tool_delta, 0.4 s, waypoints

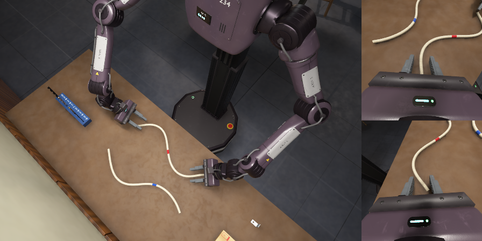R -184 1061 412, 69 64 -33, -43 0 -90, 40. L 62 1061 164, -77 64 -1, -1 0 100, 40. Base. Camera 1943, 1 93 37, 100 -1 0

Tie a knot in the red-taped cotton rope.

R494501506 L493500506 B500500500
